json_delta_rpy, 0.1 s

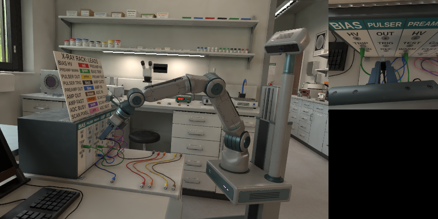R 758 85 163, 59 -15 -80, -26 -97 -1, 11. Base. Camera 711 1079 439, -21 -97 -15, -98 21 6

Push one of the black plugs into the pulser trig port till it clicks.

{"arm": {"position": {"x": 4.2, "y": -1.9, "z": -7.9}, "rotation": {"roll": 0.1, "pitch": 0.1, "yaw": -0.5}, "grip": 0.00}}
